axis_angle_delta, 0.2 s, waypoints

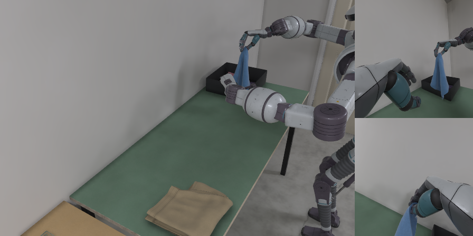R 704 39 1245, 31 48 -82, 89 14 42, 0, tips 23 50 154, 32 65 155, 8 63 156. L 628 364 1138, 14 -71 -69, -76 36 -53, 45, tips 21 -26 153, 30 -90 154, 6 -91 154. Base. Camera 28 1832 1905, 47 -71 -52, -84 -54 -2

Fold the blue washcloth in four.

right position: 0.0 0.0 0.0; thumb: 0.3 4.0 -1.9; index: -0.4 -2.5 -1.2; middle: -0.1 -1.5 -0.9
left gripper: 4.4; thumb: 0.0 0.1 0.0; index: 0.0 0.0 0.0; middle: 0.0 0.0 0.0
base: 0.0 0.0 0.0
